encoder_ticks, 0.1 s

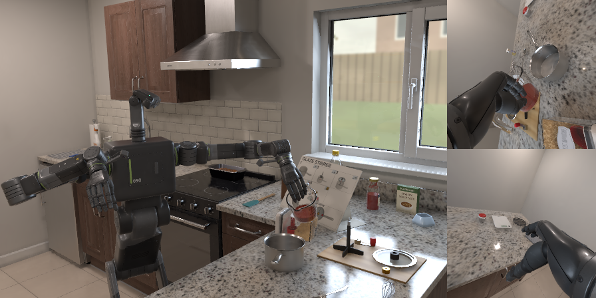R joints 79 62 -58 130 43 -88 85, 479 -238 304, 44 16 -88, 86 -37 36, 96, tips 15 -12 123, 21 106 124, 4 106 125, -13 107 122, -28 104 102. L joints 78 81 -67 94 84 -60 -23, 494 494 213, 17 29 -94, -87 50 0, 0, tips 15 -45 123, 21 -62 125, 4 -56 125, -12 -57 121, -27 -65 109. Torso joints 377. Base. Camera 1817 -511 744, -87 45 -19, 46 89 -3
2950,2751,1386,3531,2541,1052,3021,96,15,-12,123,21,106,124,4,106,125,-13,107,122,-28,104,102,2937,2967,1291,3114,2999,1361,1781,0,15,-45,123,21,-62,125,4,-56,125,-12,-57,121,-27,-65,109,377,0,0,2048

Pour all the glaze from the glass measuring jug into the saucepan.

2950,2753,1386,3532,2542,1052,3021,96,15,-12,123,21,106,124,4,106,125,-13,107,122,-28,104,102,2954,2917,1294,3066,2986,1311,1671,0,11,-70,110,20,-47,119,5,-46,121,-12,-54,120,-28,-63,109,377,0,0,2048
